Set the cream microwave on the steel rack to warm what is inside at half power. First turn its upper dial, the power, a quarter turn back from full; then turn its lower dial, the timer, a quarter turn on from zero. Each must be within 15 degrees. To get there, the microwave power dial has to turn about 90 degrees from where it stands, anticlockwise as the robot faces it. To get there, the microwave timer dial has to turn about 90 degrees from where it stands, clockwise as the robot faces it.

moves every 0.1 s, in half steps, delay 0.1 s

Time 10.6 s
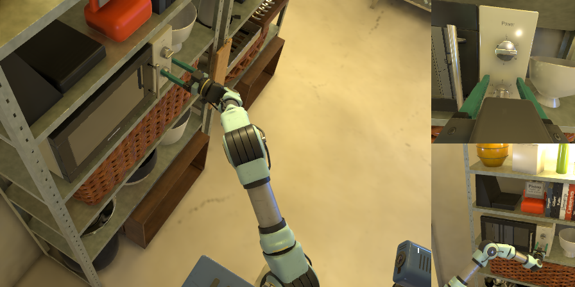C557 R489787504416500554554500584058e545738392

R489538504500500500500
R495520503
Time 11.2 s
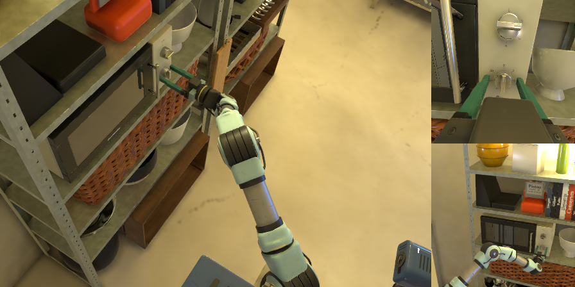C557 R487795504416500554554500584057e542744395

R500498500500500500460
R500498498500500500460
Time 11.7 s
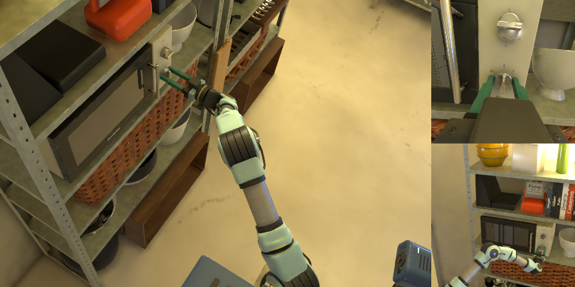C557 R487795504416500554554500584039e542744395

R502496498486500509500
R502496498471500518500
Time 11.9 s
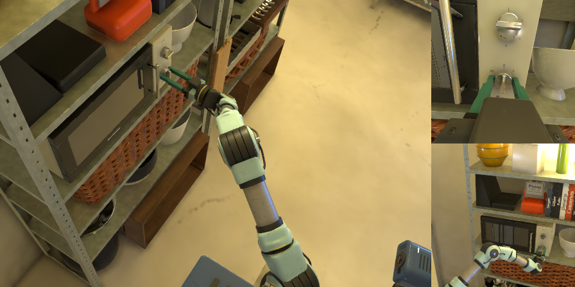C557 R487795504416500554554503584039e542744395

R502496498450500532500
R502496498429500546500
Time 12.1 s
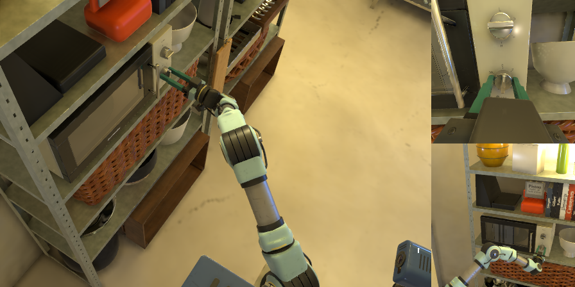C557 R487795504416500554553518583039e544744396

R502496498417500554500
R502496498412500557500
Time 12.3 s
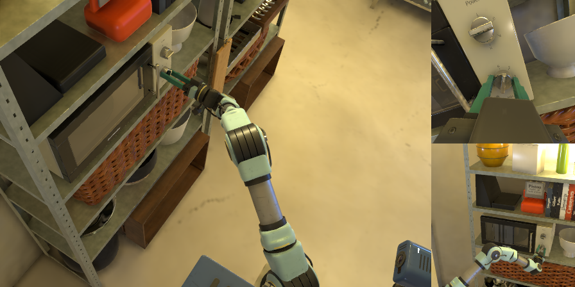C557 R487795504416500554547551572039e547742396

R502496498414500555500e529494508
R502496498419500554500
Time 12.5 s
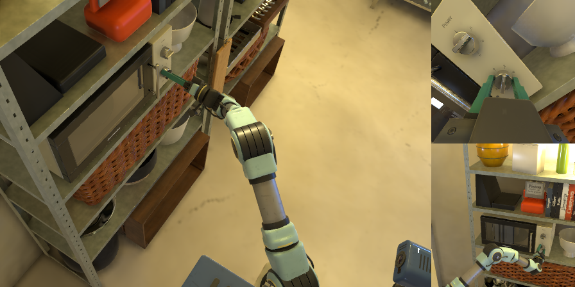C557 R487795504416501554533580550039e551741398

R500496498429500546500
R500496498442500539500
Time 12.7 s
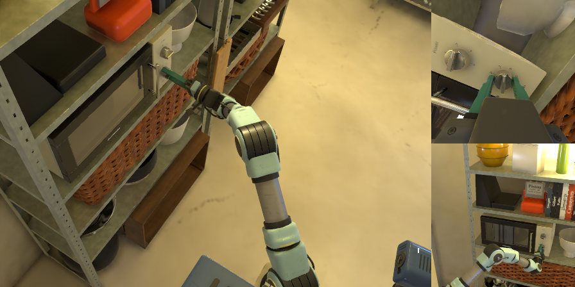C557 R487795504416501554517596524039e554741398

R500496498461500528500
R500496498476500517500
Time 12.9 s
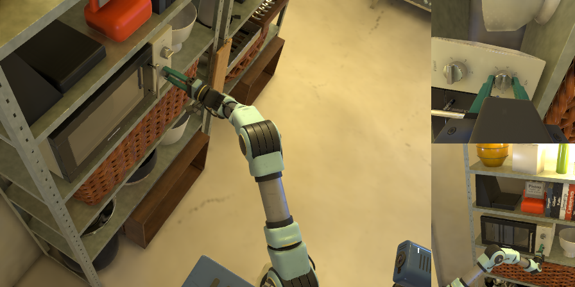C557 R487795504416501554505600505039e556740399

R500496498490500510500
hold
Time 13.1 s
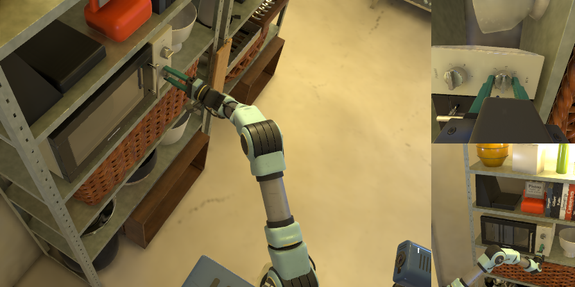C557 R487795504416501554500600497039e557740399

hold
hold
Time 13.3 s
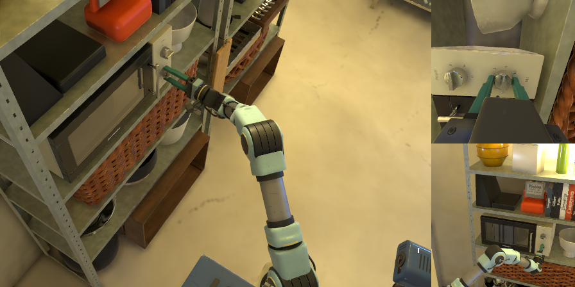C557 R487795504416501554500600497039e558740399

hold
R502496498502500502513
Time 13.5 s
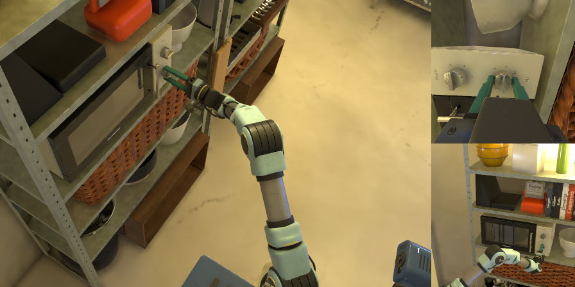C557 R487795504416501554500600497039e558740399

hold
hold
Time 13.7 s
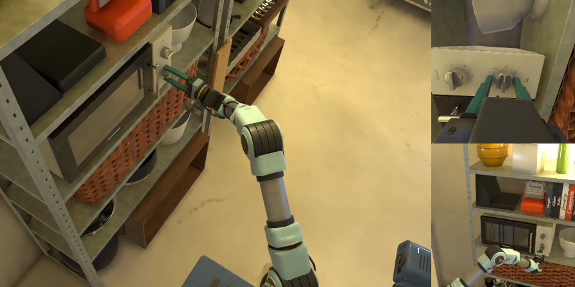C557 R487795504416501554499600497049e558740399

R500498500
R500498498500500502528
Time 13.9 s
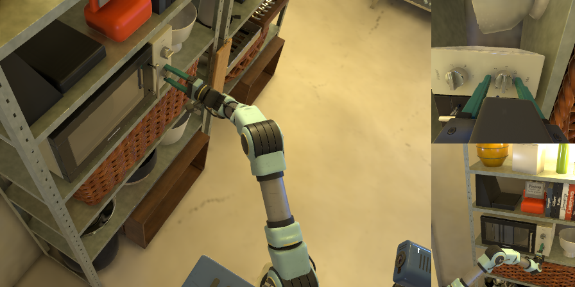C557 R487795504416501554499600497052e558740399

R510498492
R524498485
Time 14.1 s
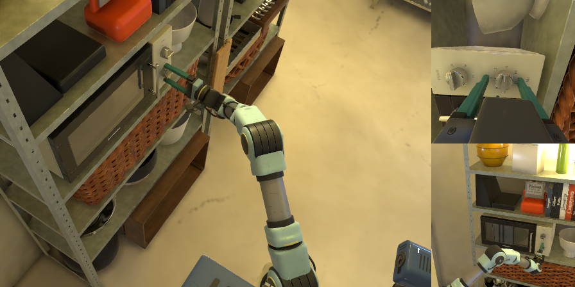C557 R487795504416500554498600497065e558740399

R550496468
R572498452
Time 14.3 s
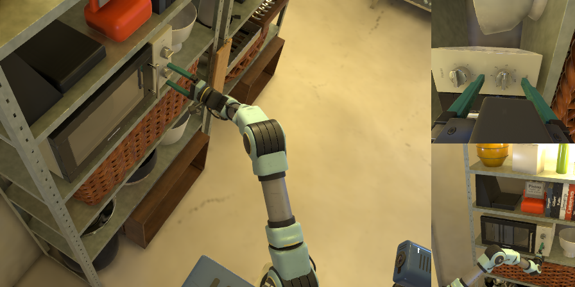C557 R491795502416500554498600497080e559739399

R585498447e531458478
R586500445
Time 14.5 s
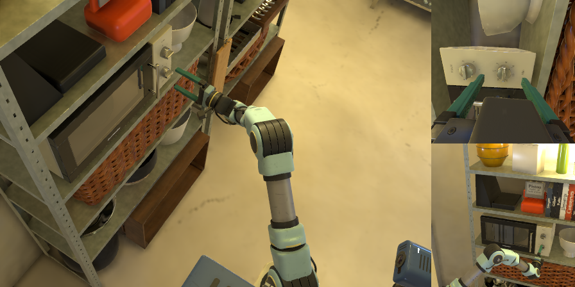C557 R500795496416500555498600497080e563734397

R567498455
R543498471
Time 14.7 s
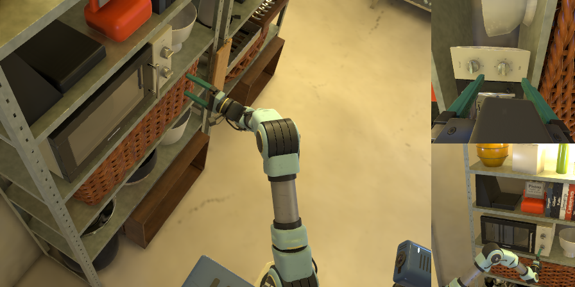C557 R509795491416500555498600497080e566730394

R519498486
R507498495
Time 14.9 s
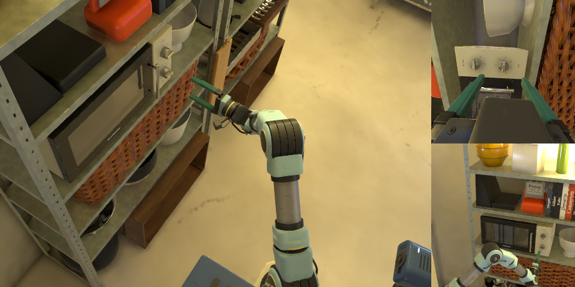C557 R512795488416500555498600497080e568728393

R500500498500498498500
hold
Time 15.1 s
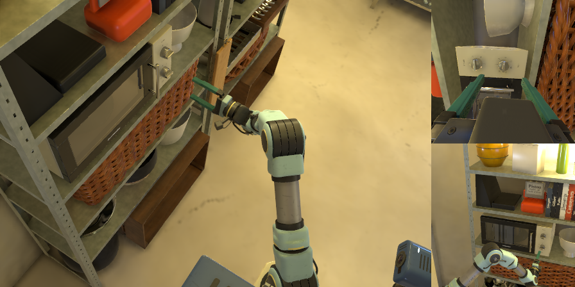C557 R512795488416500554498600497080e569728393

hold
hold
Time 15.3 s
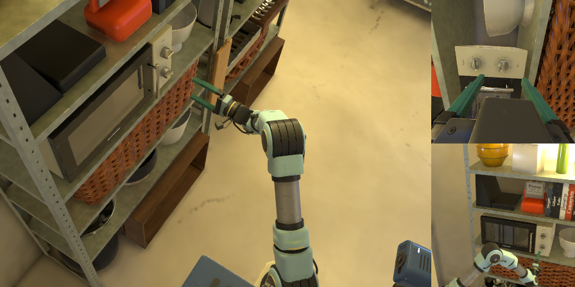C557 R512795488416501554499600497080e569728393

hold
hold
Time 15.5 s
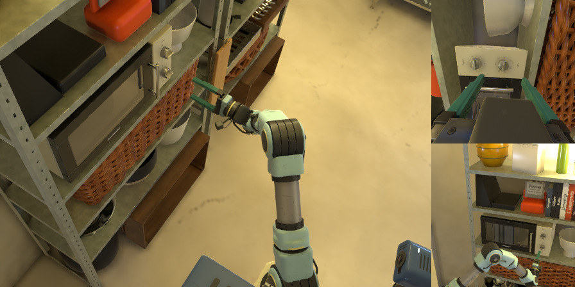C557 R512795488416501554499600497080e569728393

hold
hold
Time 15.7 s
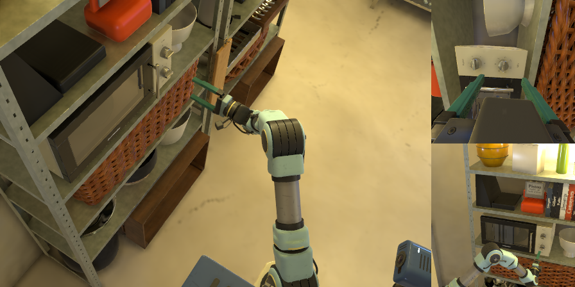C557 R512795488416501554499600497080e569728393

hold
hold
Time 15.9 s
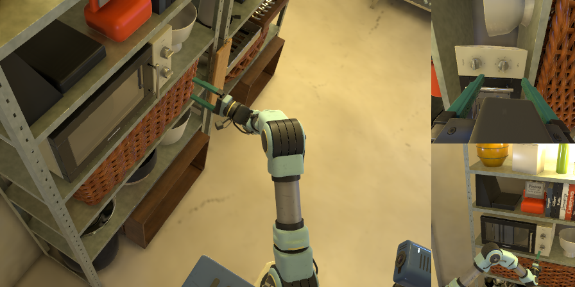C557 R512795488416501554499600497080e569728393

hold
hold
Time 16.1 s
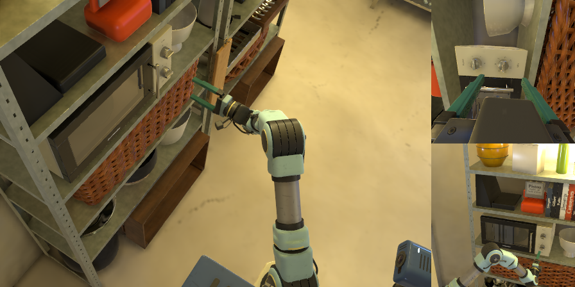C557 R512795488416501554499600497080e569728393

hold
hold
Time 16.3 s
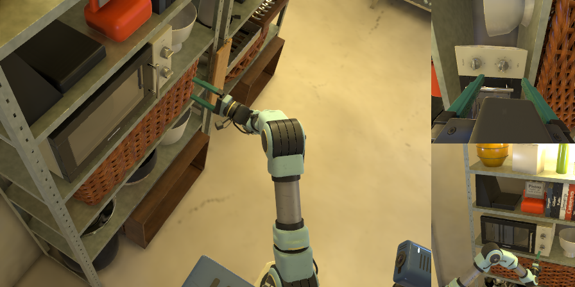C557 R512795488416501554499600497080e569728393

hold
hold
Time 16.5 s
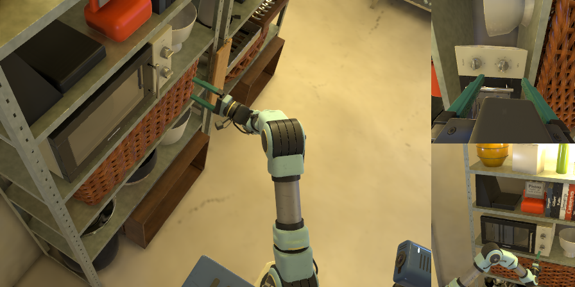C557 R512795488416501554499600497080e569728393

hold
hold
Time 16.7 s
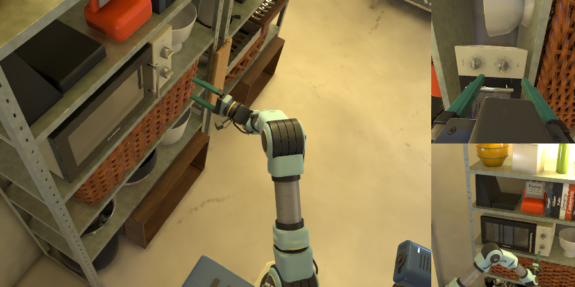C557 R512795488416501554499600497080e569728393

hold
hold
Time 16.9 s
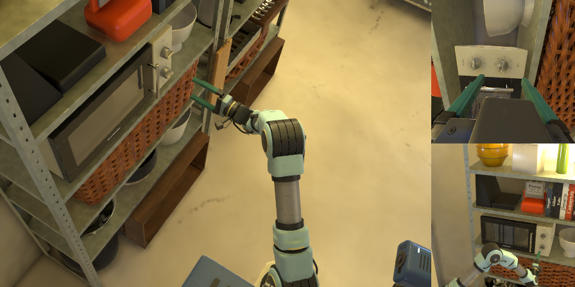C557 R512795488416501554499600497080e569728393

hold
hold
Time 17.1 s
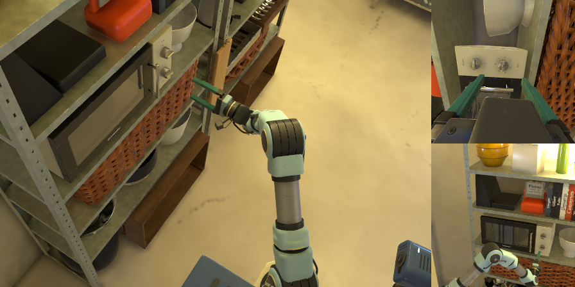C557 R512795488416501554499600497080e569728393

done
